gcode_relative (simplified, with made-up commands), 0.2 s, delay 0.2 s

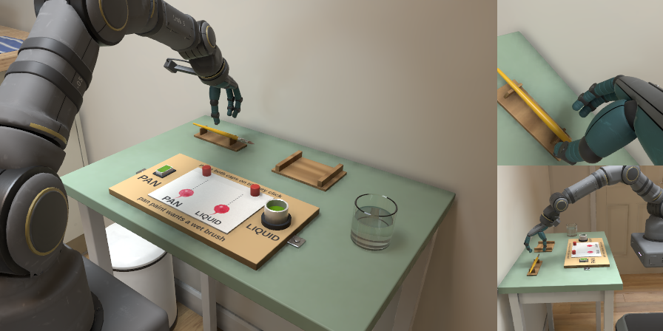R 634 197 877, -1 0 -100, 100 5 -1, 44, tips 13 11 105, 20 67 105, 6 68 106. Base. Camera -77 -404 1248, 71 53 -47, 60 -80 1

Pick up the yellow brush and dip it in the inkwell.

G91 G1 X0.0 Y0.0 Z0.0 A0.0 B0.0 C0.0 S43.9
